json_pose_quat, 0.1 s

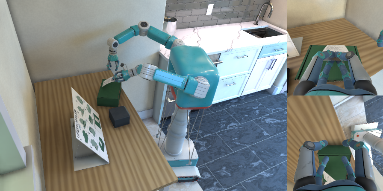R 550 -296 955, 0 1 -100, -62 78 1, 54, tips 0 -34 123, 33 0 123, 0 34 123, -33 0 123. L 541 -119 963, 90 -9 -43, 23 -74 63, 0, tips 0 7 121, 8 0 121, 0 -6 123, -6 0 122. Base. Camera 528 1229 1870, -13 -78 -62, -99 11 7
{"right": {"position": [0.550, -0.296, 0.955], "rotation": [0.000, -0.328, 0.945, 0.003], "gripper": 0.054, "thumb": [0.000, -0.034, 0.123], "index": [0.033, 0.000, 0.123], "middle": [0.000, 0.034, 0.123], "ring": [-0.033, 0.000, 0.123]}, "left": {"position": [0.541, -0.119, 0.963], "rotation": [0.226, 0.797, 0.283, 0.484], "gripper": 0.000, "thumb": [0.000, 0.007, 0.121], "index": [0.008, 0.000, 0.121], "middle": [0.000, -0.006, 0.123], "ring": [-0.006, 0.000, 0.122]}, "base": [0.000, 0.000, 0.000]}

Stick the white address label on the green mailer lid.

{"right": {"position": [0.550, -0.295, 0.955]}, "left": {"position": [0.545, -0.129, 0.964], "rotation": [0.232, 0.800, 0.275, 0.480], "thumb": [0.000, 0.000, 0.116], "index": [-0.001, 0.002, 0.116], "middle": [0.000, 0.010, 0.113], "ring": [0.009, 0.000, 0.113]}}
